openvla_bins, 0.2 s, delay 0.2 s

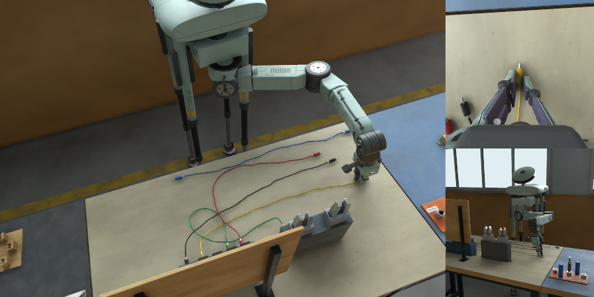R 526 113 1228, 23 54 81, 26 77 -58, 13. Base. Camera 1099, -4 -59 -80

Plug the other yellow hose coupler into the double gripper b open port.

122 121 115 121 137 132 0 128 128 128
